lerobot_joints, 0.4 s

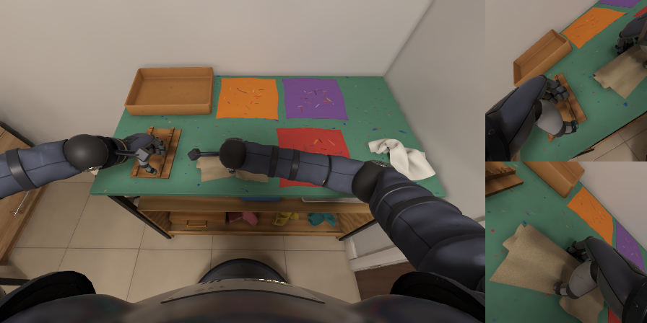R joints 50 13 -82 95 15 -84 80, 497 37 795, -2 0 -100, 100 1 -2, 53, tips 15 13 124, 21 81 126, 4 81 125, -12 80 122, -28 76 109. L joints 58 74 -85 126 36 -47 65, 452 255 872, 0 -12 -99, -99 13 -1, 50, tips 15 -14 125, 21 -79 126, 4 -79 125, -12 -80 122, -28 -82 109. Torso joints 707. Base. Head 0 58. Camera 119 0 1404, 53 0 -85, 0 -100 0
{"right_j1.pos": 49.6, "right_j2.pos": 13.2, "right_j3.pos": -81.8, "right_j4.pos": 95.2, "right_j5.pos": 15.3, "right_j6.pos": -83.8, "right_j7.pos": 79.5, "right_grip.pos": 55, "right_thumb_x.pos": 15.1, "right_thumb_y.pos": 13.1, "right_thumb_z.pos": 124.3, "right_index_x.pos": 21.2, "right_index_y.pos": 81.5, "right_index_z.pos": 125.5, "right_middle_x.pos": 4.2, "right_middle_y.pos": 80.8, "right_middle_z.pos": 125.0, "right_ring_x.pos": -12.2, "right_ring_y.pos": 79.6, "right_ring_z.pos": 121.7, "right_little_x.pos": -27.7, "right_little_y.pos": 75.8, "right_little_z.pos": 109.4, "left_j1.pos": 58.1, "left_j2.pos": 74.3, "left_j3.pos": -84.8, "left_j4.pos": 126.1, "left_j5.pos": 36.1, "left_j6.pos": -47.3, "left_j7.pos": 65.4, "left_grip.pos": 52, "left_thumb_x.pos": 14.9, "left_thumb_y.pos": -14.0, "left_thumb_z.pos": 124.5, "left_index_x.pos": 21.1, "left_index_y.pos": -79.1, "left_index_z.pos": 125.6, "left_middle_x.pos": 4.2, "left_middle_y.pos": -79.2, "left_middle_z.pos": 125.2, "left_ring_x.pos": -12.4, "left_ring_y.pos": -79.7, "left_ring_z.pos": 121.8, "left_little_x.pos": -27.8, "left_little_y.pos": -81.8, "left_little_z.pos": 109.5, "t1.pos": 707.3, "forward.pos": 0.0, "left.pos": 0.0, "turn_left.pos": 0.0, "pan.pos": 0.1, "tilt.pos": 58.1}

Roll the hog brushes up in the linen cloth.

{"right_j1.pos": 49.3, "right_j2.pos": 13.2, "right_j3.pos": -81.9, "right_j4.pos": 95.5, "right_j5.pos": 15.1, "right_j6.pos": -84.0, "right_j7.pos": 79.7, "right_grip.pos": 32, "right_thumb_x.pos": 15.1, "right_thumb_y.pos": 19.2, "right_thumb_z.pos": 124.3, "right_index_x.pos": 21.2, "right_index_y.pos": 74.1, "right_index_z.pos": 125.6, "right_middle_x.pos": 4.2, "right_middle_y.pos": 72.9, "right_middle_z.pos": 125.1, "right_ring_x.pos": -12.2, "right_ring_y.pos": 71.6, "right_ring_z.pos": 121.7, "right_little_x.pos": -27.7, "right_little_y.pos": 68.1, "right_little_z.pos": 109.4, "left_j1.pos": 58.1, "left_j2.pos": 74.3, "left_j3.pos": -84.8, "left_j4.pos": 126.1, "left_j5.pos": 36.1, "left_j6.pos": -47.3, "left_j7.pos": 65.4, "left_grip.pos": 52, "left_thumb_x.pos": 14.9, "left_thumb_y.pos": -14.1, "left_thumb_z.pos": 124.6, "left_index_x.pos": 21.0, "left_index_y.pos": -79.1, "left_index_z.pos": 125.6, "left_middle_x.pos": 4.3, "left_middle_y.pos": -79.3, "left_middle_z.pos": 125.2, "left_ring_x.pos": -12.3, "left_ring_y.pos": -79.0, "left_ring_z.pos": 121.7, "left_little_x.pos": -27.9, "left_little_y.pos": -81.1, "left_little_z.pos": 109.6, "t1.pos": 707.3, "forward.pos": 0.0, "left.pos": 0.0, "turn_left.pos": 0.0, "pan.pos": 0.2, "tilt.pos": 58.0}
